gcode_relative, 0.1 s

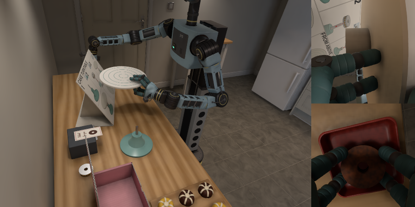R 637 -339 38, 17 -3 -98, -16 -99 0, 35, tips 18 -25 130, 19 26 131, -19 26 131, -19 -26 131. L 465 214 208, 71 -68 16, -12 11 99, 6, tips 19 33 131, 19 11 113, -19 11 113, -19 32 131. Base. Camera 697 1070 696, -33 -76 -56, -94 35 8

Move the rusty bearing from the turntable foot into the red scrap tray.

T1 G91 G1 X-0.5 Y-0.2 Z-3.1 A0.0 B0.0 C0.0 S19.7
T2 G91 G1 X0.0 Y0.0 Z0.0 A0.0 B0.0 C0.0 S0.0
